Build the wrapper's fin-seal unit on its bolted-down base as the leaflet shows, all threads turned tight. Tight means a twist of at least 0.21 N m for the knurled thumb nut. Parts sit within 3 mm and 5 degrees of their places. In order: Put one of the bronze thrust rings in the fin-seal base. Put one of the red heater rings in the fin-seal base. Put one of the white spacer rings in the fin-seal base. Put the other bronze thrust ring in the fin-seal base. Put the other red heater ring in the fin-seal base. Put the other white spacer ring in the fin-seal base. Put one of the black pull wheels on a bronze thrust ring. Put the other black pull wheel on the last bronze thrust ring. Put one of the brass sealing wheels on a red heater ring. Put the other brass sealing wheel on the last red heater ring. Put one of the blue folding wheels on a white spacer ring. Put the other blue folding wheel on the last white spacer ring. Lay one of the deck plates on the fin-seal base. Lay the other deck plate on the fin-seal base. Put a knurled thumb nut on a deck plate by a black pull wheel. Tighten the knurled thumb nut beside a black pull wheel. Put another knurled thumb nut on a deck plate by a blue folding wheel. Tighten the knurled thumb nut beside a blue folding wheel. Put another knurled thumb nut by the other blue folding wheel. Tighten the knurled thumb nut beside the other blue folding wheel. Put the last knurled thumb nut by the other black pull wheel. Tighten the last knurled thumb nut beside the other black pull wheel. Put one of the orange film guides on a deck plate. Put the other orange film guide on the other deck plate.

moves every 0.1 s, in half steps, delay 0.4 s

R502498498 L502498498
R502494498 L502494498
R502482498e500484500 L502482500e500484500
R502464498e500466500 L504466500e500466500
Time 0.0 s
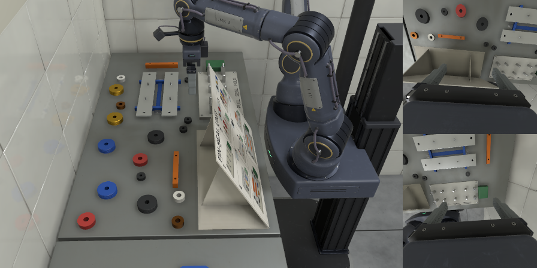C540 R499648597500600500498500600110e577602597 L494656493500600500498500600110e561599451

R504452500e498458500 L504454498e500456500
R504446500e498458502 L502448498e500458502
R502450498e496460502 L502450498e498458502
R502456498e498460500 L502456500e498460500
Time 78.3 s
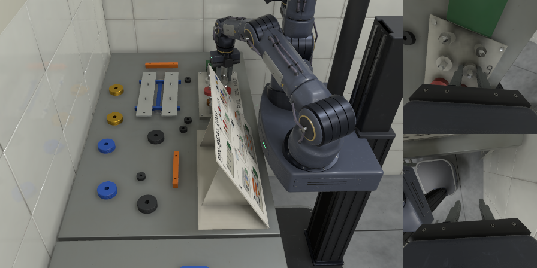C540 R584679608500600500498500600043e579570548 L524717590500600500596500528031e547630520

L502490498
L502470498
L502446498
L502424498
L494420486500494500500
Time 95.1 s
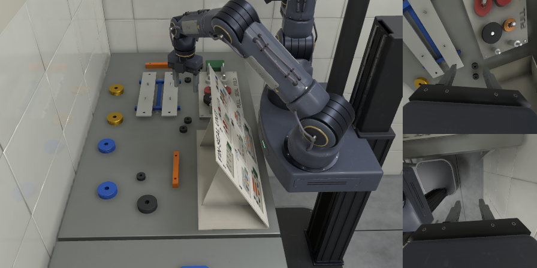C540 R584679608500600500498500600043e579570549 L486693537501600500590500457064e522602475

L482516396500472500500
L484514396500472500500
L484514398498474500500
L482516394498472500500
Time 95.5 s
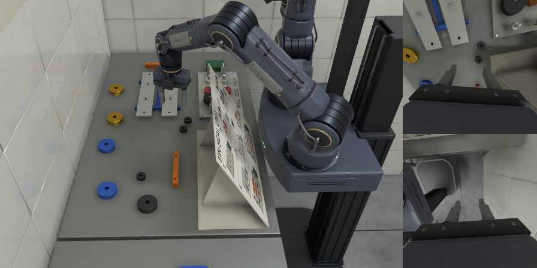C540 R584679608500600500498500600043e579570549 L477695517500600501597500477064e520598463

L484516396500472500500
L484516396500472500500
L484516396500474500500
L484516396500474500500
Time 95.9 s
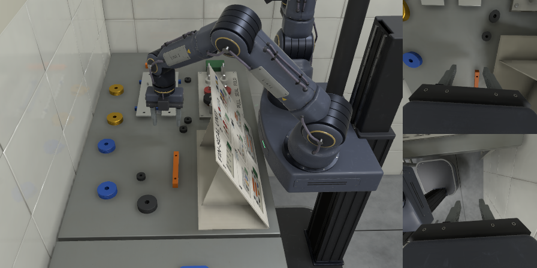C540 R584679608500600500498500600043e579570549 L474699497500600501600500495064e521596450

L484516394500472500500
L484516398498472500500
L484516398498472500500
L484514406500476502500
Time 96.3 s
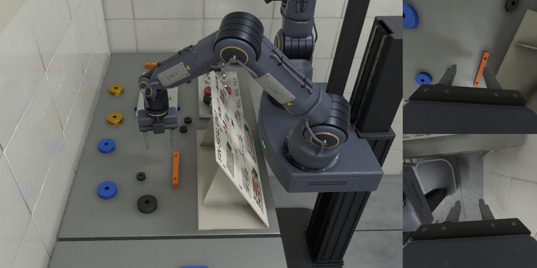C540 R584679608500600500498500600043e579570549 L469703472500600501598500518064e521595440

L486512416500478502500
L491510434500482500500
L493508448500486500500
L495504462500490500500
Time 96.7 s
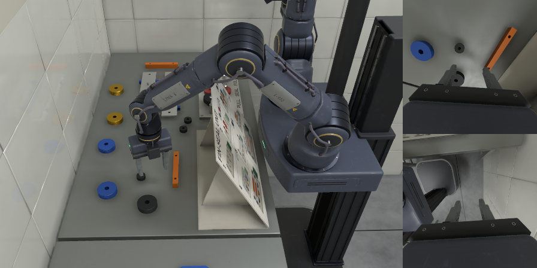C540 R584679608500600500498500600043e579570549 L466706453500600500594500535064e522597430

L498502480
hold
hold
hold
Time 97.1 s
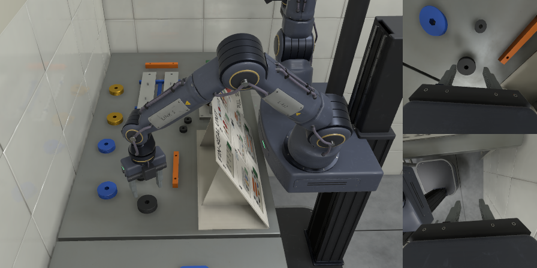C540 R584679608500600500498500600043e579570549 L463709435500600501586500550064e521599424

hold
hold
L502498502
hold
hold
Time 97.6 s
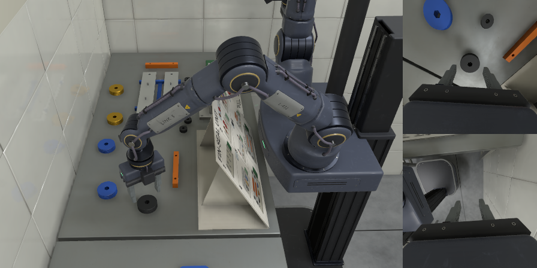C540 R584679608500600500498500600043e579570549 L463710432500600500585500552064e521600423

hold
L502516500500500500507
L502532500
L502540498
L502536498
L504530500
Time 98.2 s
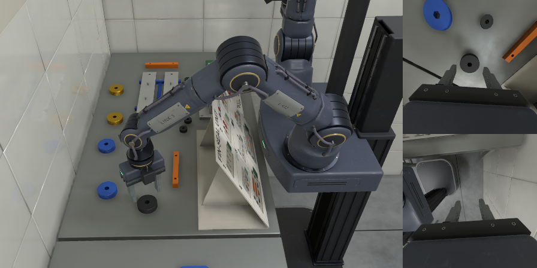C540 R584679608500600500498500600043e579570549 L463710433500600500585500552064e521600423

L502522500
L502510500
hold
hold
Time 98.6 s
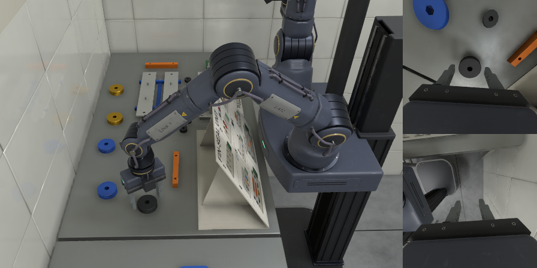C540 R584679608500600500498500600043e579570549 L463717432500600500585500552071e518604423

hold
L502498500498500500460
L502498500498500500460
L502500500500500500460
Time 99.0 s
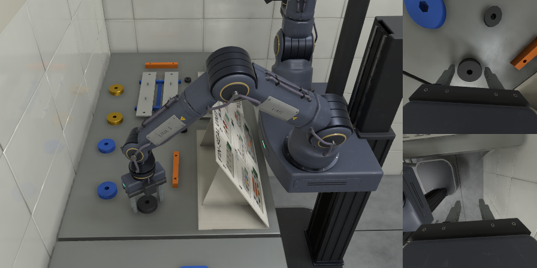C540 R584679608500600500498500600043e579570549 L463721432500600500585500552071e516605423

hold
hold
L500498500500500502460
L502498500500500502490
L502498500500500500490
